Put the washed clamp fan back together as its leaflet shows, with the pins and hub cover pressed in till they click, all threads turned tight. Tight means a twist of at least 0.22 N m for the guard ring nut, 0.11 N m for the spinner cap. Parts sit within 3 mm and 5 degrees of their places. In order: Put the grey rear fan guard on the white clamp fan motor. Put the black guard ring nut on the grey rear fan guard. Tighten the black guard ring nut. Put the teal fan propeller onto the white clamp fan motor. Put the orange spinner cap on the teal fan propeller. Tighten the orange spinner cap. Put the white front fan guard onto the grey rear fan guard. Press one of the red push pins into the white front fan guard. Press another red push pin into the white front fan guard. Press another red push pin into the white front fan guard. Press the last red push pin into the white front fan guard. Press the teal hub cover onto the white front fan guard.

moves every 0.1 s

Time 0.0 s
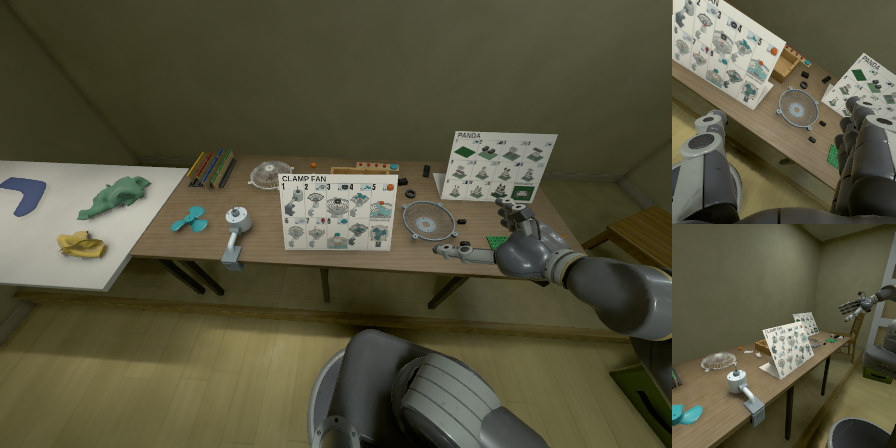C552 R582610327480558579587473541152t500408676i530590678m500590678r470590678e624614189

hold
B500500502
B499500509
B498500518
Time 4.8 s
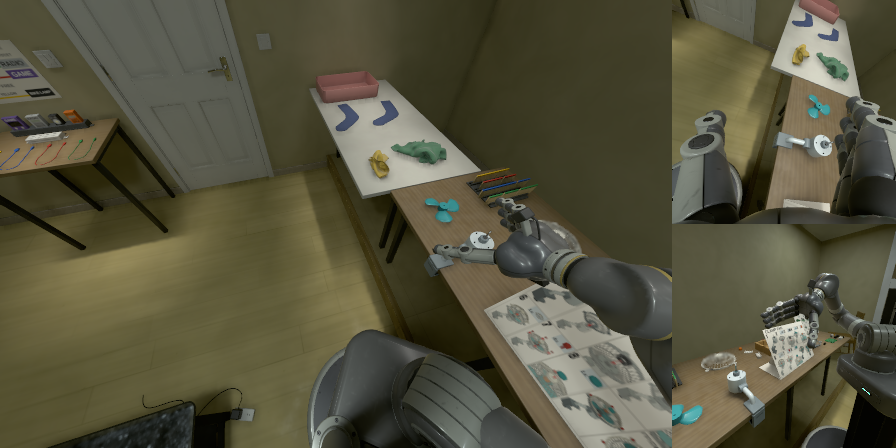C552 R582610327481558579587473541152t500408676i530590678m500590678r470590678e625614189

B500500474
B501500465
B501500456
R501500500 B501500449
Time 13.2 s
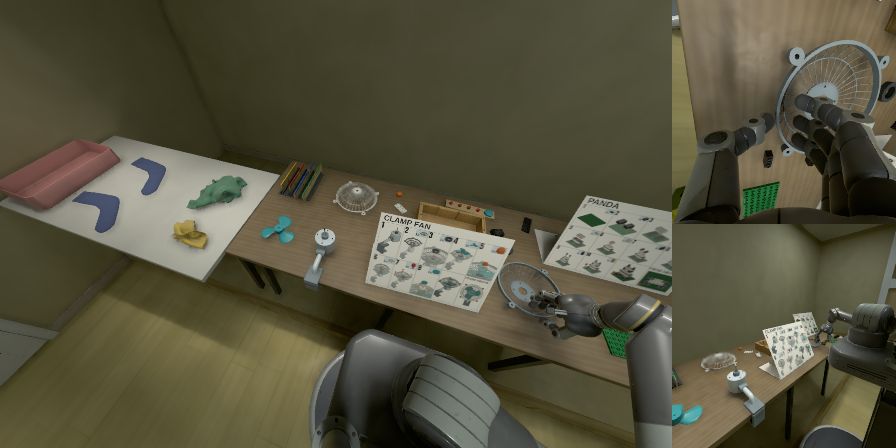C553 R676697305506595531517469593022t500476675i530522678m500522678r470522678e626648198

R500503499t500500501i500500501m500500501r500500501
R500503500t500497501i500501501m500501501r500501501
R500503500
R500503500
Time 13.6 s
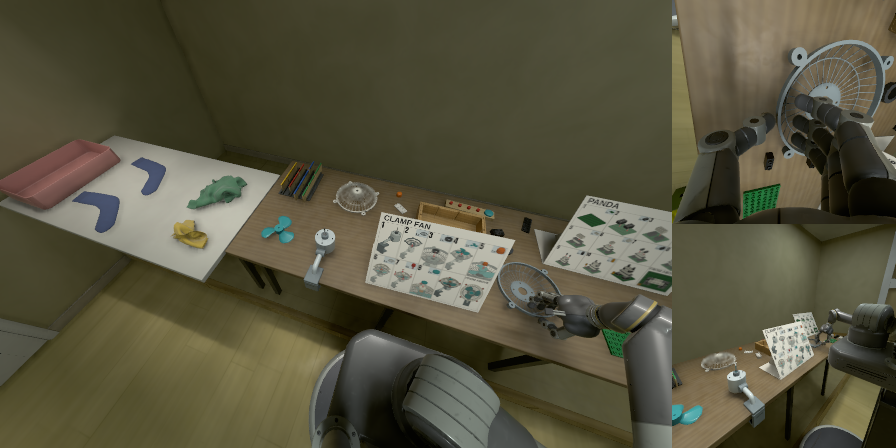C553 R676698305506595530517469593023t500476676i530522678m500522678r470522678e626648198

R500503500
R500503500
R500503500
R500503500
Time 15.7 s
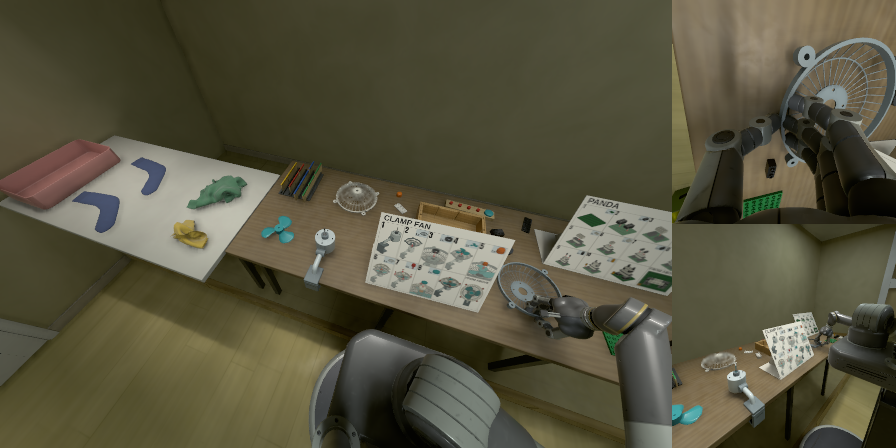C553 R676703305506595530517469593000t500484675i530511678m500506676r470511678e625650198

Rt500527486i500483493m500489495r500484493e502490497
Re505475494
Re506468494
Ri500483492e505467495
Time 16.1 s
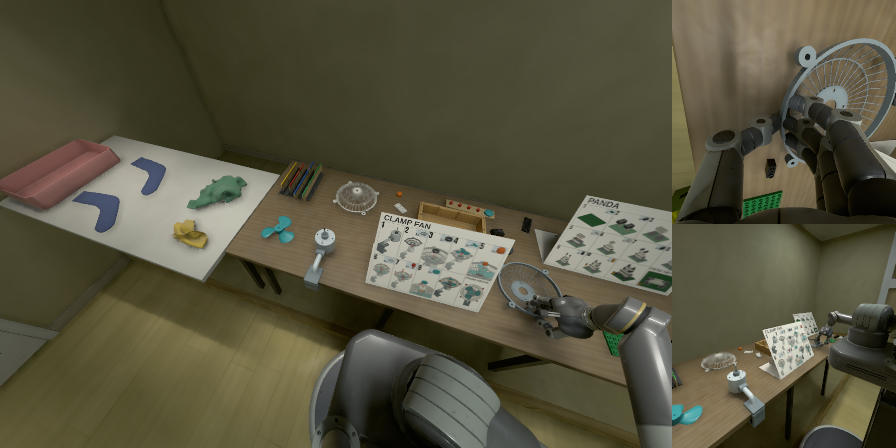C552 R676703305506595530517469594000t500485674i530511678m500506676r470511678e627641196

Re505466497
Re504464497
Re504465500
Re503465501
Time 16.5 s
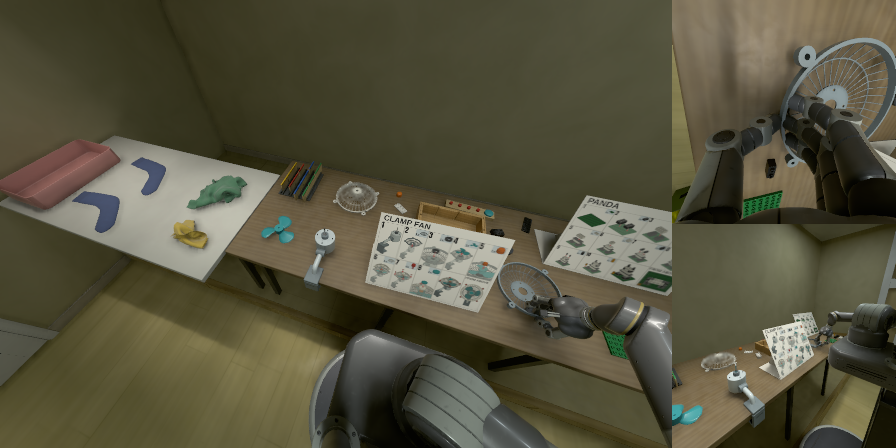C552 R676703305506595530517469594000t500485674i530511678m500506676r470511678e629626196

hold
R499499500
R499500500
hold
hold
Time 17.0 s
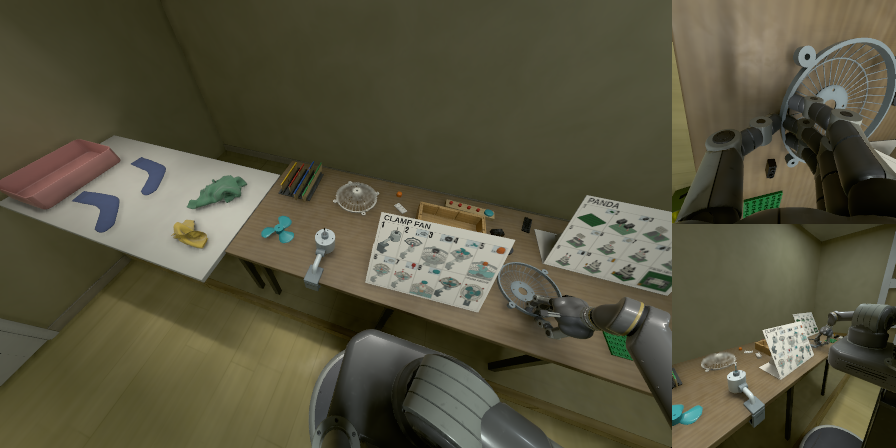C552 R676703305506595530517469594000t500485674i530511678m500506676r470511678e629620196

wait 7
Rm500490496
hold
Re504435516
Re503374548
R502500498500501500500e494356583
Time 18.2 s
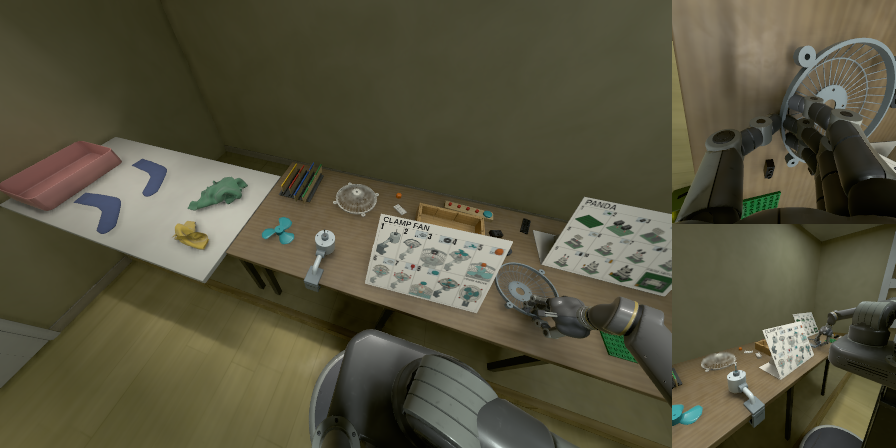C552 R675705306505595530516470594000t500485675i530511678m500506677r470511678e631605202

Re482360610
Re480386600
Ri500482493m500490495e480416584
Re482442566
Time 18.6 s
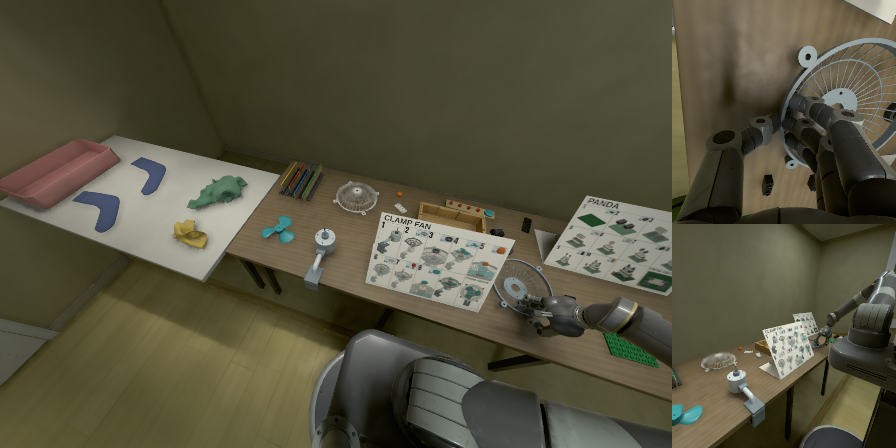C553 R671705307501595531515469594000t500485675i530512678m500505677r470512678e629573225

Re486463549
Re492480532
Re496491519
hold
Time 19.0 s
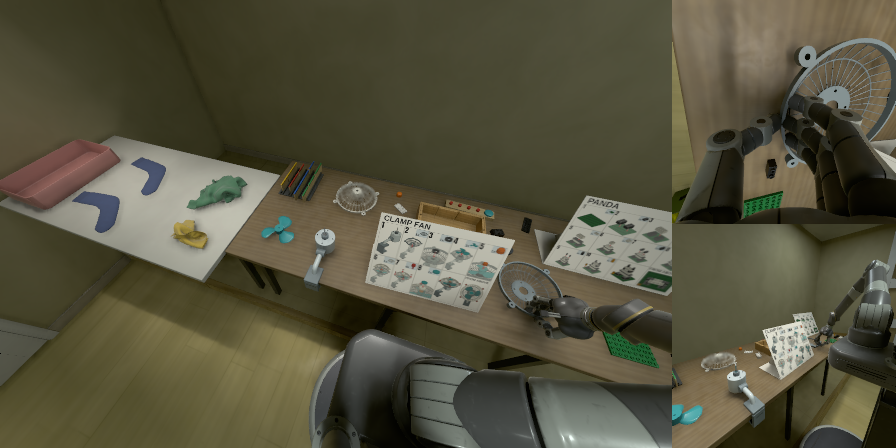C553 R676703305506595531518469593000t500485675i530512678m500506677r470511678e624563239

hold
hold
R500488500
R500474500
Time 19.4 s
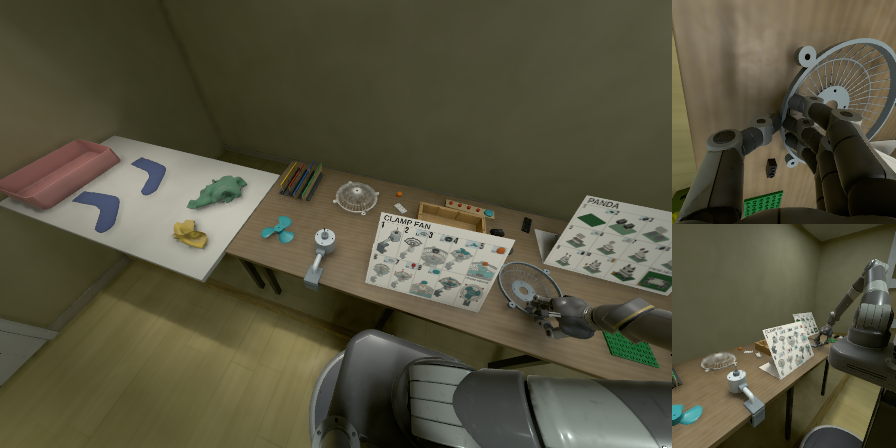C553 R676702305506595530518469594000t500485675i530512678m500506677r470511678e623561240

R499461500
R499452500
R500448500
R500447501
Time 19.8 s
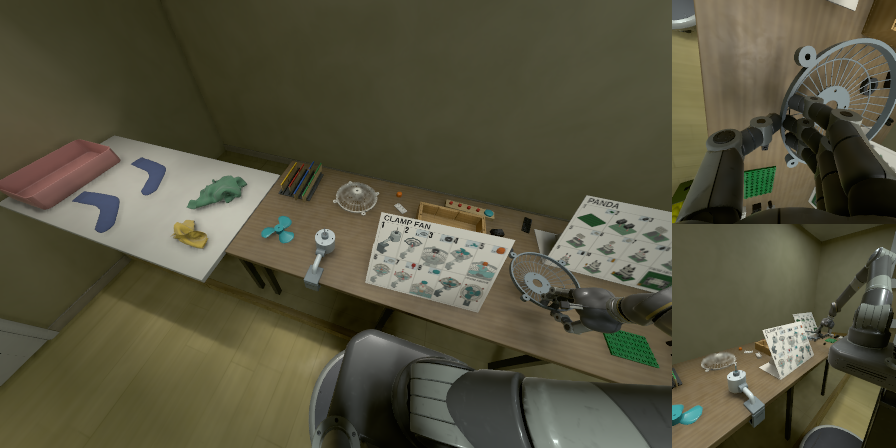C553 R676684305506595530518469594000t500485675i530512678m500506677r470511678e613550238

R499446503
R497446506
R494447512
R491450519500499501500
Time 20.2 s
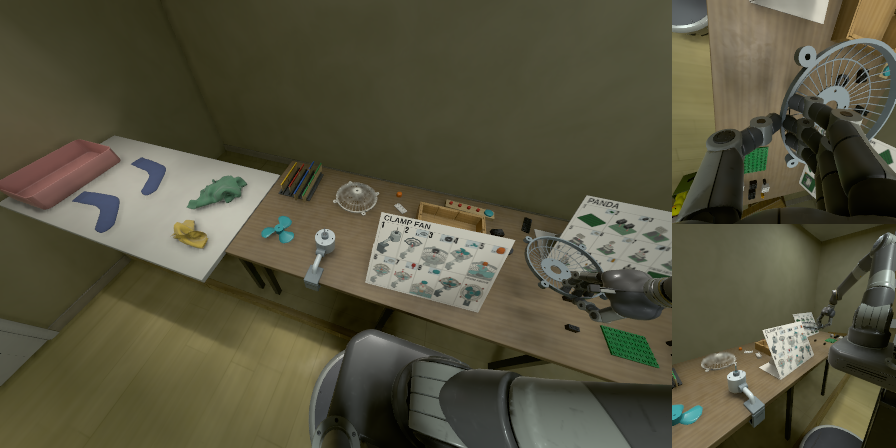C552 R674657308506595530518469594000t500485675i530512678m500506677r470511678e601540238

R487455527499499502500
R485461533499499502500
R482469539499498501500
R479476544499498501500
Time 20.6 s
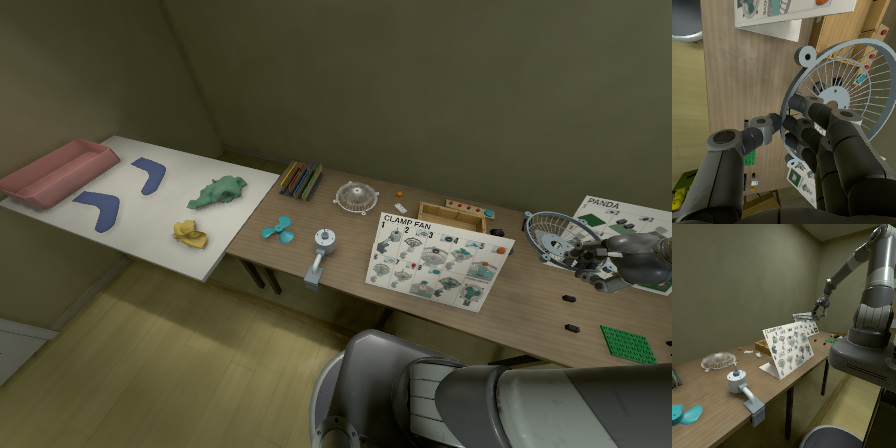C552 R667640322504596528516471594000t500485675i530512678m500506677r470511678e593535245

R477483547499499501500
R476489548499499502500
R474493547499499501500e504503519
R472494545499500500500m500489494r500483493
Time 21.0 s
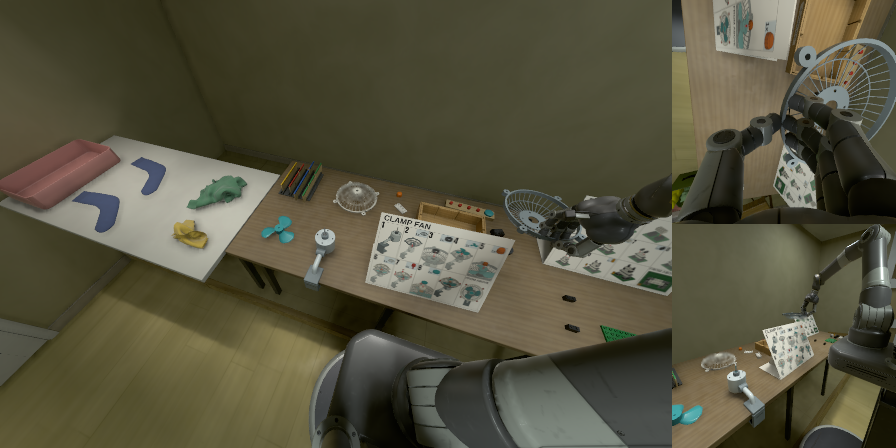C553 R657635342502597526515474595000t500485675i530512678m500506677r470511678e593535254

R467493542499501500500
R462493538499501500500
R457493533499502500500
R454492527499503500500
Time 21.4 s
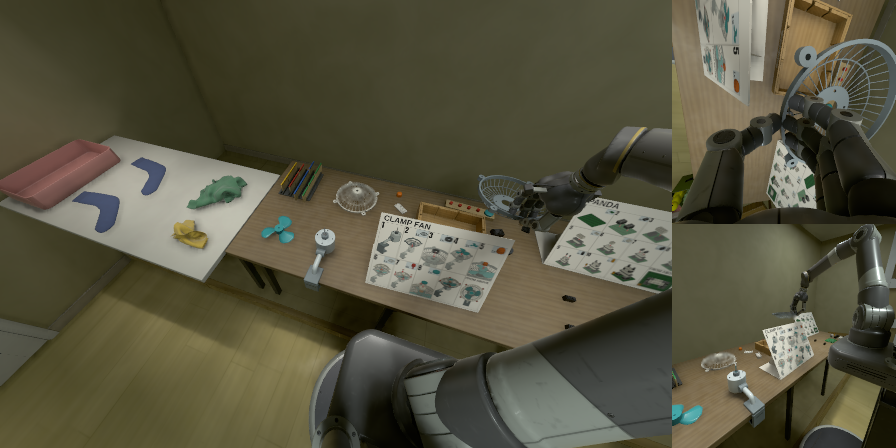C553 R640632359502597523518477596000t500485675i530512678m500506676r470511678e589534263

R451492519499504500500
R449492513499504500500
R447492507499504500500
R446492501499504500500e471489495
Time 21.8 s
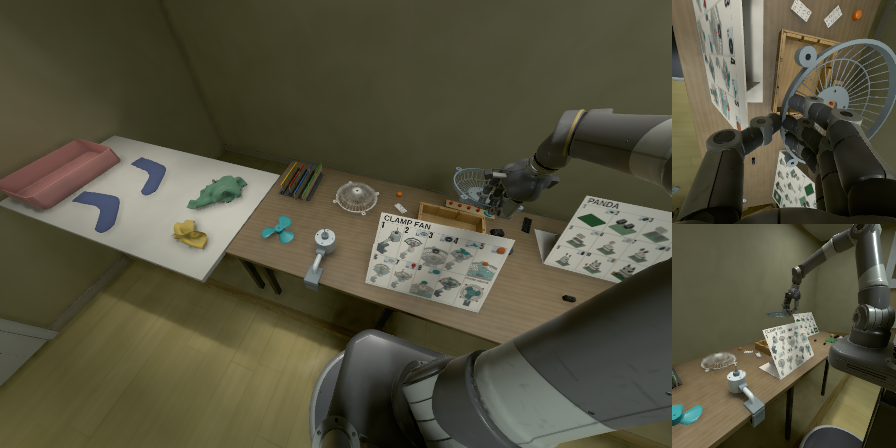C553 R617628366504598521524479595000t500485675i530512678m500506676r470511678e577530265

R447492497499504500500
R448492494499504500500
R446493494500503499500
R446493494500502499500
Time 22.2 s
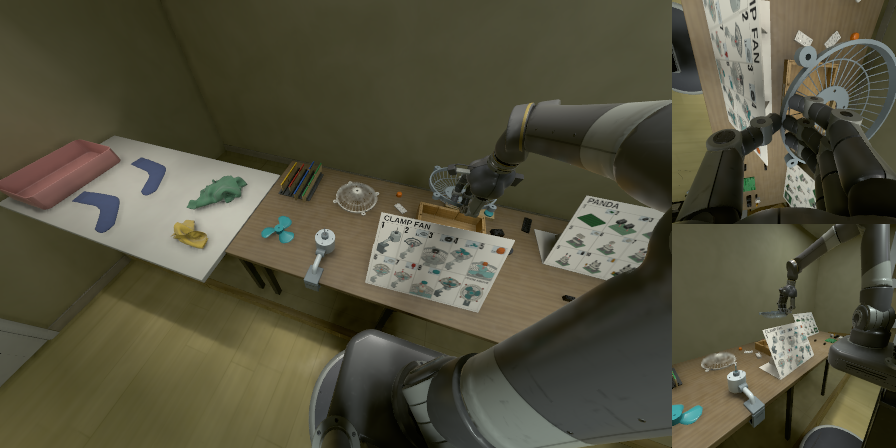C553 R593625364507598520529479593000t500485675i530512678m500506676r470511678e561525261

R447492493500502500500
R447492493500502500500
R447493493500501499500
R446493493
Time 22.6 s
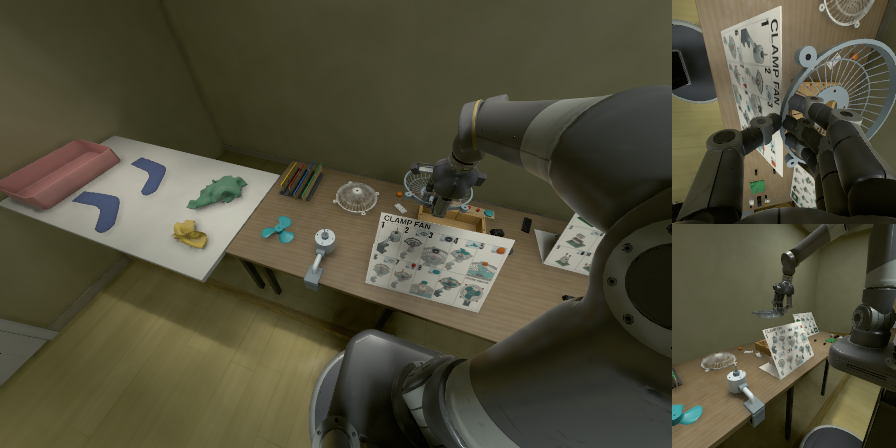C553 R570622360509598520531479593000t500485675i530512678m500506676r470511678e546523255

R447493494501500500500r500483491
R448493494501500500500
R447493493501500499500e475503487
R446493493502500499500
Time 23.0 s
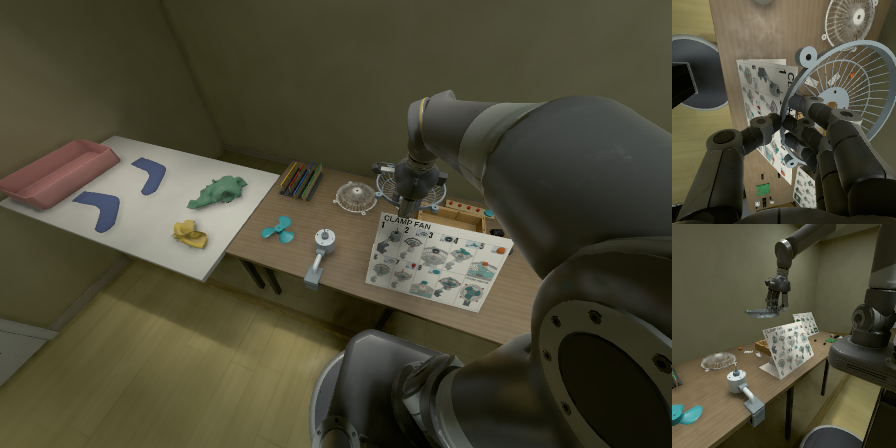C553 R546619357510597521531477592000t500485675i530512679m500506676r470510678e534524248

R447494493502499500500e487502488
R447496493502499500500e500500492
R449502494502499500500e504500497
R448507494503499500500
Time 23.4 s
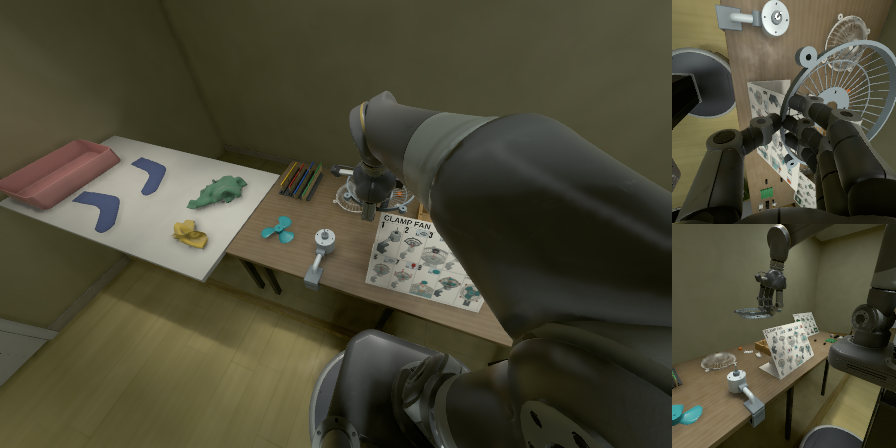C552 R525617355511596524530474592000t500485675i530512679m500506676r470510678e531524244

R451514494t500525487i500483492
R457521494502500501500
R468525496502500501500e531497530
R476526498502500501500
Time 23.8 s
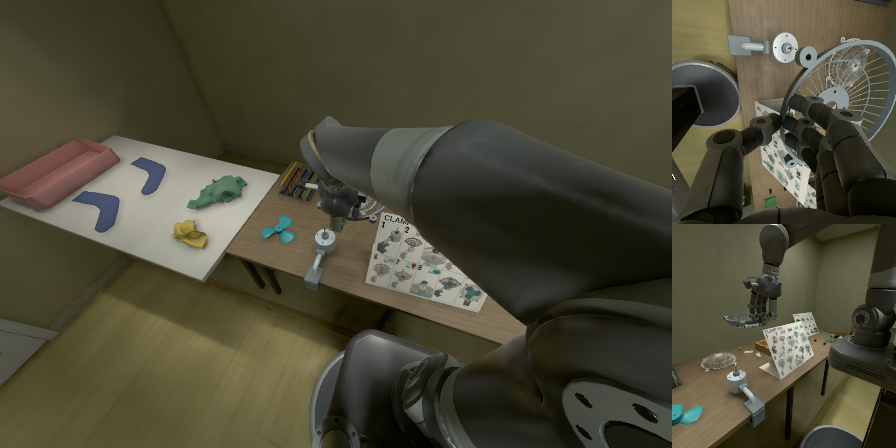C552 R504626352512596527530471591000t500485675i530512679m500506676r470510677e539523252

R479528499502499501500
R481533499502500501500
R483542498
R488548498
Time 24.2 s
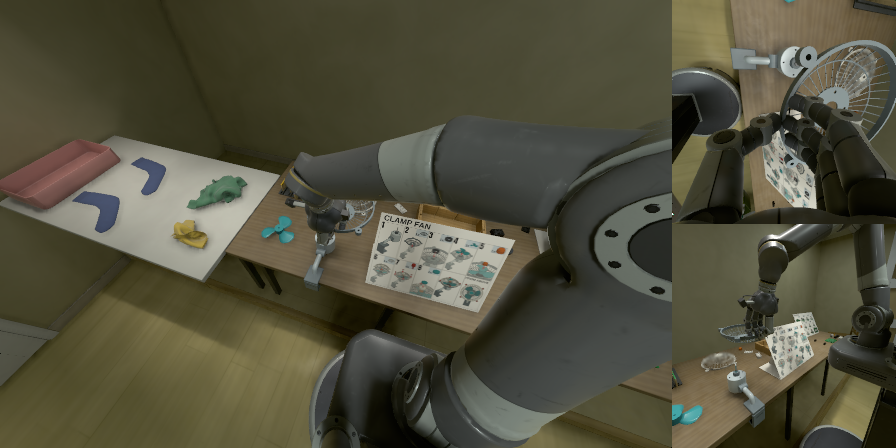C552 R495642351511595529530469590000t500485675i530512679m500506676r470510677e551527273

R494549499
R498542499
R500531499
R501518499
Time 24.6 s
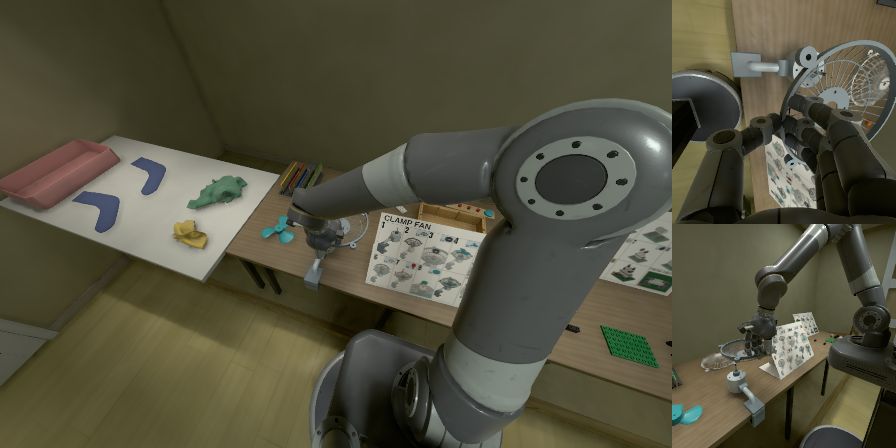C553 R493660351511595529530470590000t500485675i530512679m500506676r470510677e550532289

R501506500
R501500500
R501499500501500500500
hold
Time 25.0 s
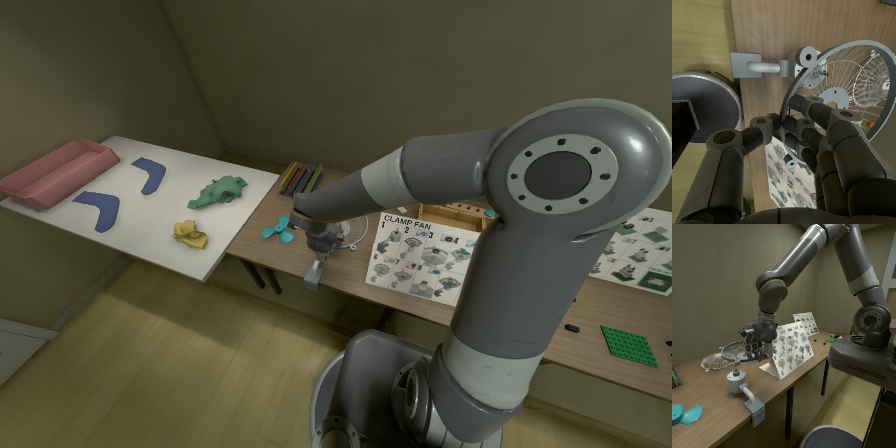C553 R493662351511595529530469590000t500485675i530512679m500506676r470510677e549533290

hold
R490502503500499500500e500506512
R478504506499498501500
R472507509
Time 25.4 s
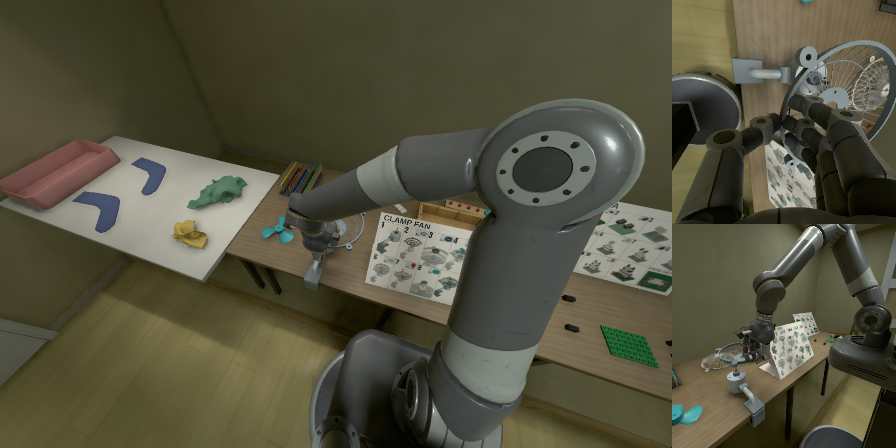C553 R488663352509595529529470591000t500485675i530512679m500506676r470510677e549535294

R472510508500499500500
R481516503502499500500
R491523499505499500500
R497525497506499499500i500482491r500484492
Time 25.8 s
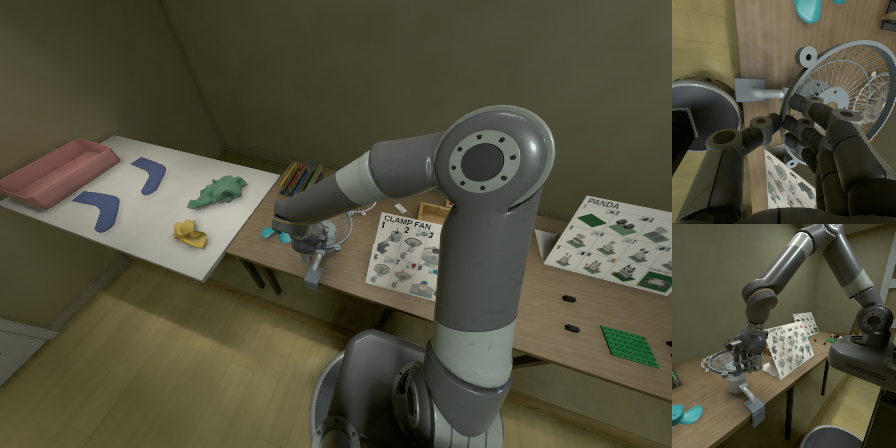C553 R480669354509595530528469591000t500485675i530512679m500506676r470510677e542541303

R499523496505500499500
R500517497503500499500
R501511499
R501506501501500500500
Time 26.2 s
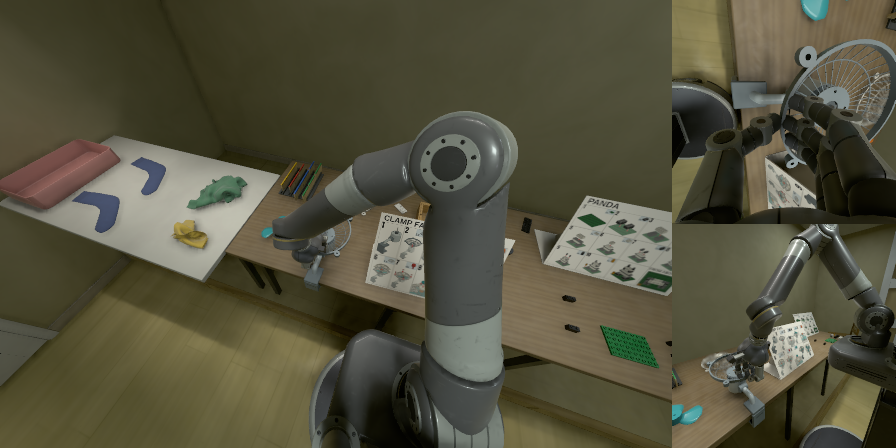C553 R479679353511593535527463589000t500485675i530512678m500506676r470511678e537544306

R501503502
R501501502499500501500
R501500502497500501500
R501499502496500501500
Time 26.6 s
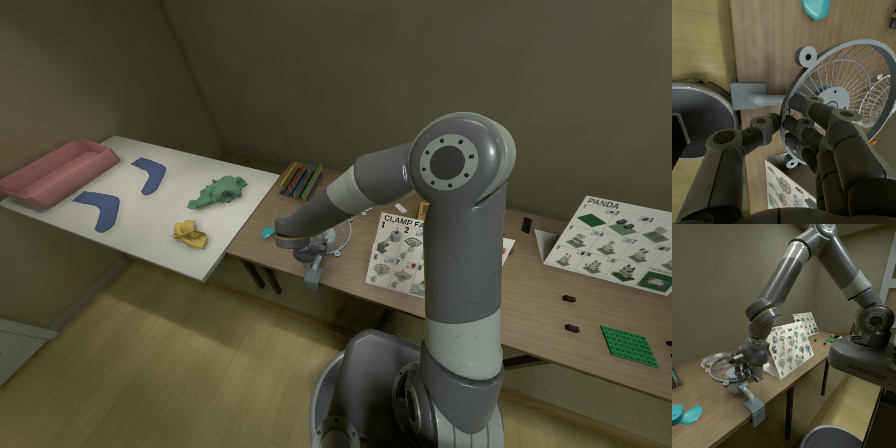C553 R480680354510594533528465590000t500485675i530512678m500506676r470511677e538545307

R500499502496500502500
R500500501497500502500
R501502501498500501500
R501503501499500500500
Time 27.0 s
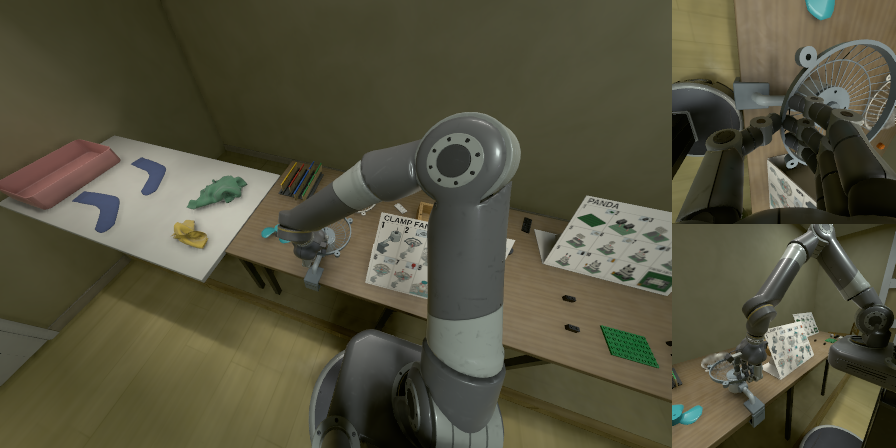C553 R479680355508596528528471591000t500485675i530512678m500506676r470510677e541546309

R500504500
hold
hold
R501500500
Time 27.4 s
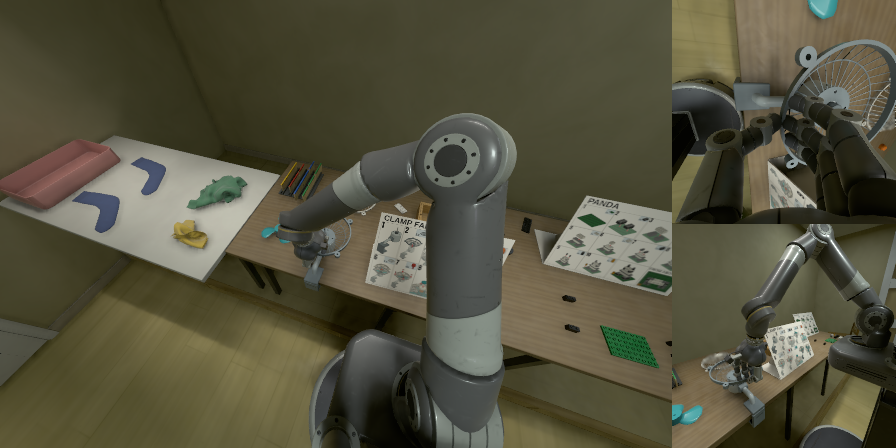C553 R480681355508596528528471591000t500485675i530512678m500506676r470510677e540546310

hold
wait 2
R500499500t500513494i500491496m500495497r500491496
R500498500t500499500i500499500m500499500r500499500
R500498500500500500500t500498500i500501500m500501500r500501500
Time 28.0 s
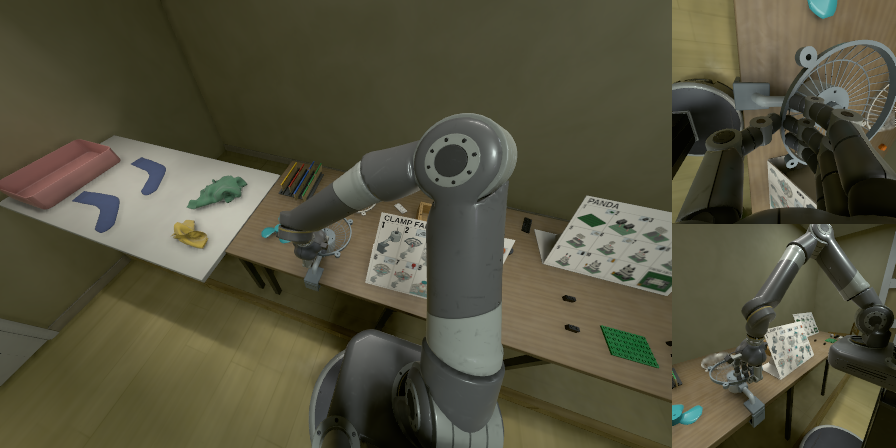C553 R480681355508596528528471591000t500485675i530513679m500506676r470511678e541546309

R500497500t500499500
R500488500500498500500t500499500i500501500m500502500r500502500e506496495
R501476500499496499500t500498500i500502500m500503500r500503500e510491489
R502465502498491497500t500487500i500513499m500518500r500514500e512487483
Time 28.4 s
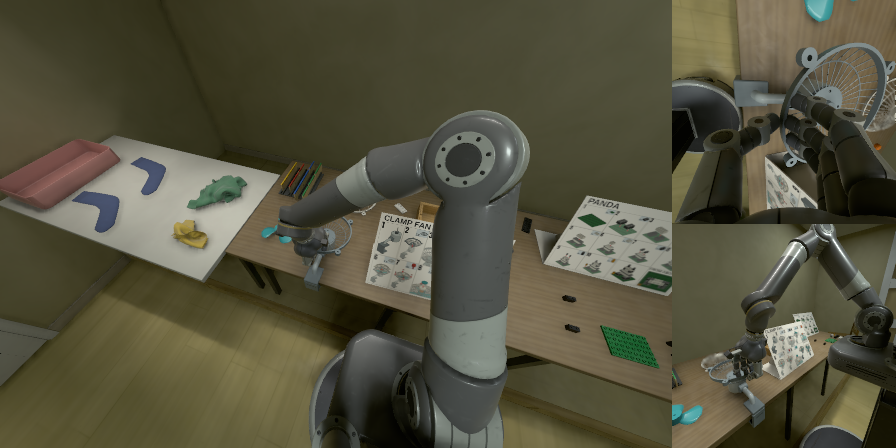C553 R480675355508596528526471592004t500482675i530516680m500510677r470514678e543544307

R504459505497486496500t500479501i500515498m500521500r500517499e515486482
R511460515496484495500t500475501i500523497m500528500r500524500e518490486
R520466527496485495500t500483501i500520499m500522501r500519500e518496493
R527480536496488495500i500512500m500513501r500512500e518504504
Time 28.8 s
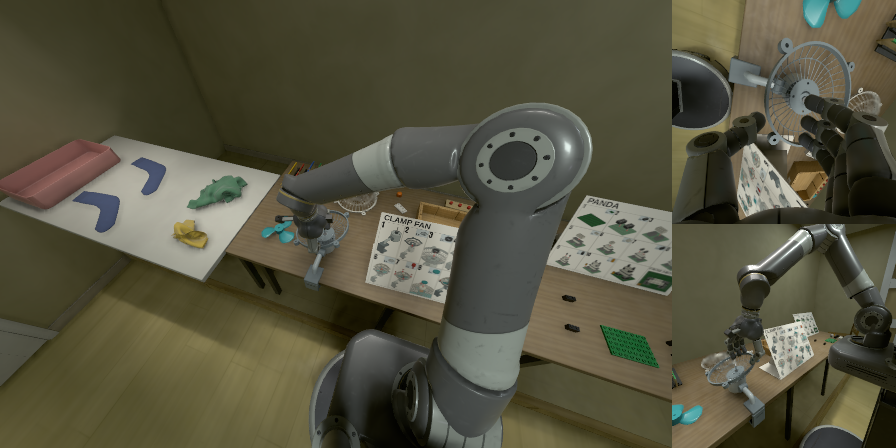C552 R485658362509596525502475597054t500460676i530538677m500537678r470537678e550539301

R531492541496491496500t500496500i500503501
R533502543496493496500m500501500
R534505542497494497500
R536506539497493497500
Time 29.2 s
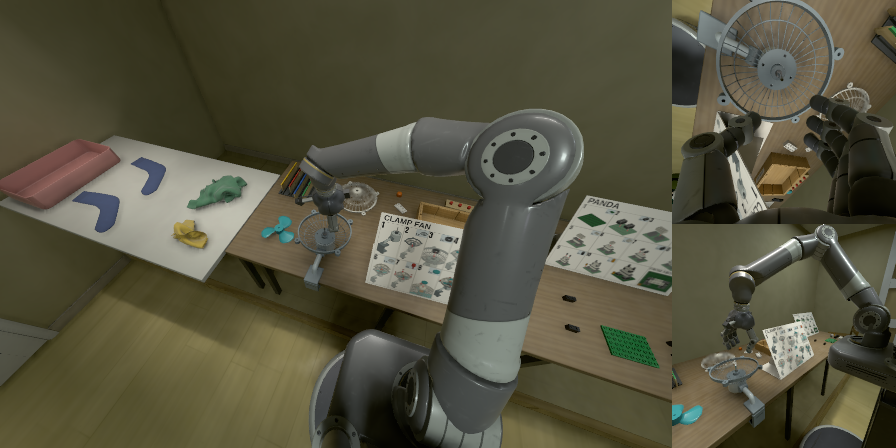C553 R499657380511597520489481598062t500456676i530542678m500542678r470542678e557545307

R539506537497493497500
R540507534497492497500e518516514
R542508531497491497500
R545507527497490498500
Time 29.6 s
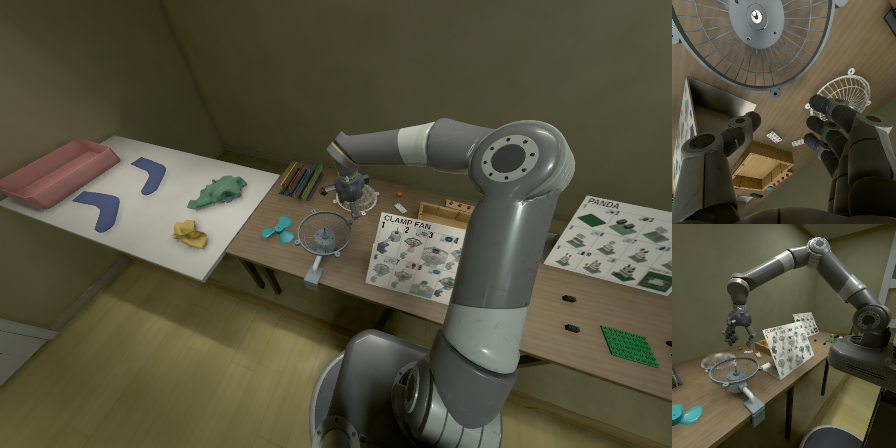C553 R517661395513598516476487596062t500456676i530542678m500542678r470542678e564552314

R547507523497489498500
R549508519497488498500
R550508516497488498500
R551508511496488498500e525511500
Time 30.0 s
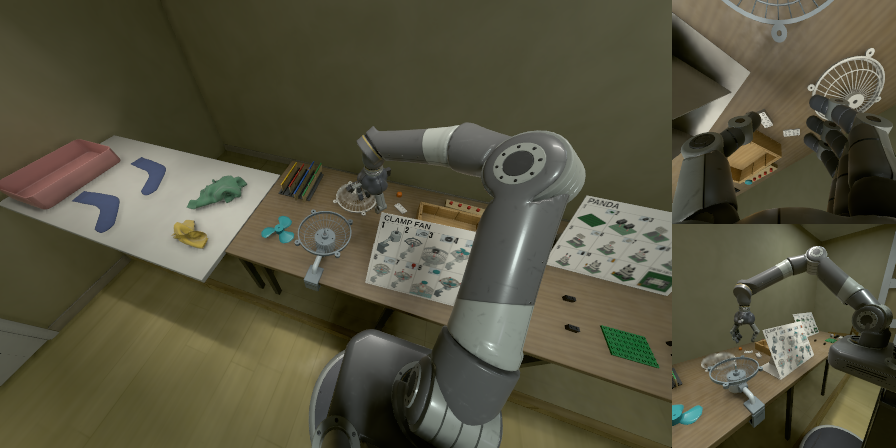C553 R538664404513598513458493591062t500456676i530542678m500542678r470542678e573557315

R552507506496488498500e526511498
R553508502496488499500
R552508498497488499500
R552508494497488499500
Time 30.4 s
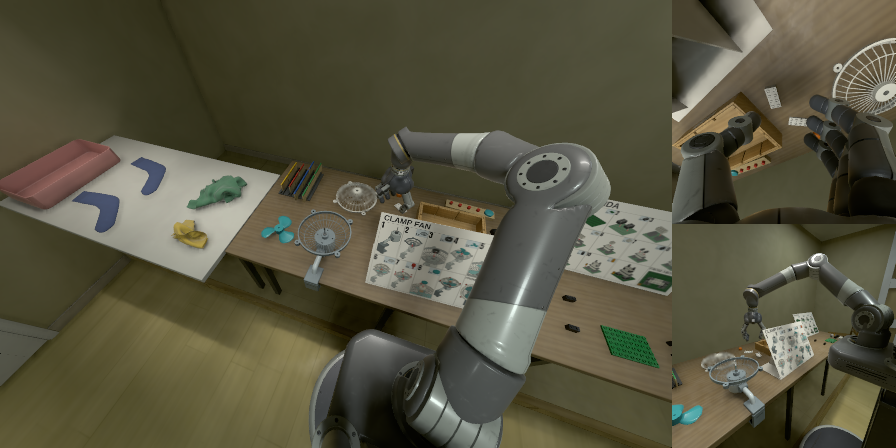C553 R562668405512599509442500581062t500456676i530542678m500542678r470542678e585561313

R552507491496489500500
R552507490496489500500e526506488
R551508489497489500500e526507487
R551508488497489500500e524507487
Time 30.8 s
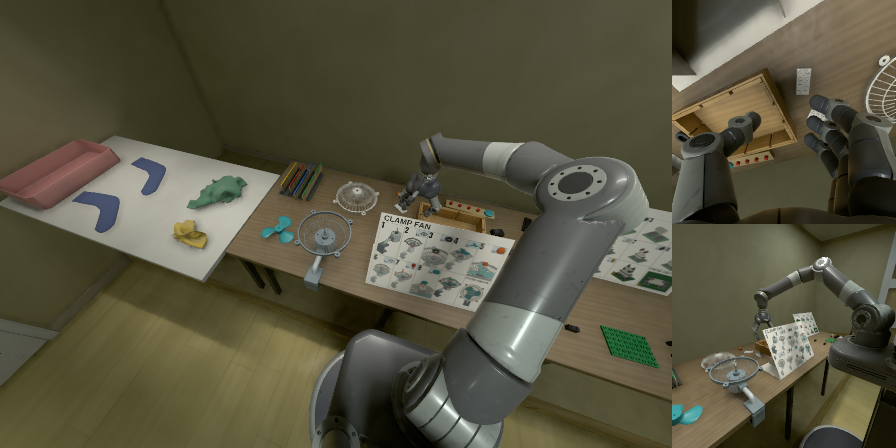C553 R585671401511599506428504569062t500456676i530542678m500542678r470542678e596563308

R551507488497489500500e522507487
R551508488497489500500e521508488
R551508487497489501500e521510488
R551507488497489501500e520511488
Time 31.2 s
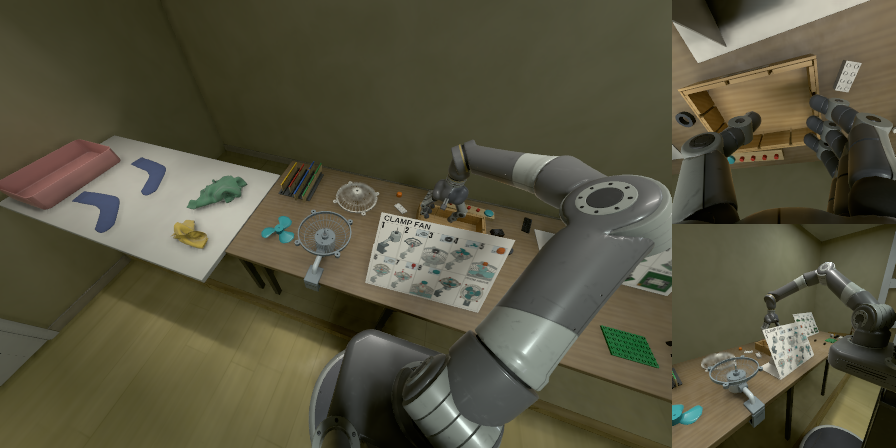C553 R605674396509599504418506557062t500456676i530542678m500542678r470542678e606567302

R551508488498489501500
R551508488498488501500
R551508487498488501500
R552507488498488501500
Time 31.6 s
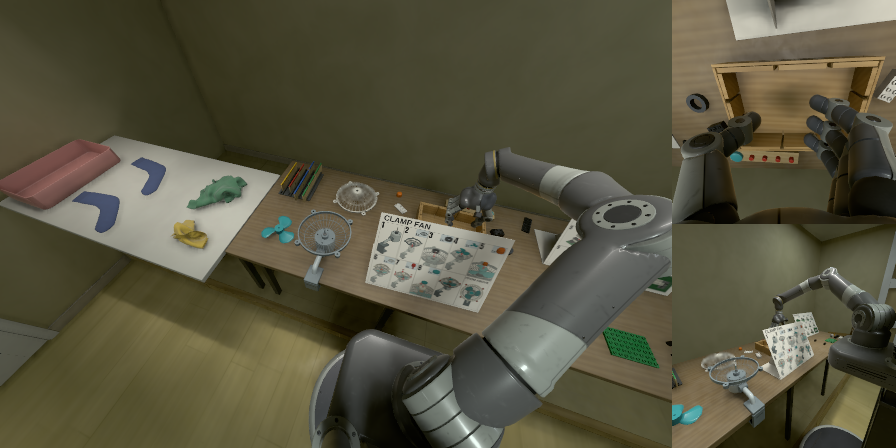C553 R630678390506600501408505539062t500456676i530542678m500542678r470542678e614573298

R551508488499488501500e518519492
R551508488499488501500e517521492
R552508487499487501500e514521496
R551507488499487501500e513522498
